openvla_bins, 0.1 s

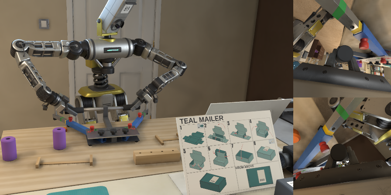R -400 78 1761, 60 49 63, -30 -59 75, 32. L -86 61 1860, -72 69 -4, 31 28 -91, 33. Base. Camera 670, 4 -96 -28

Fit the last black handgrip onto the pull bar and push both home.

128 128 128 128 128 128 67 128 128 128 128 128 128 67 128 128 128
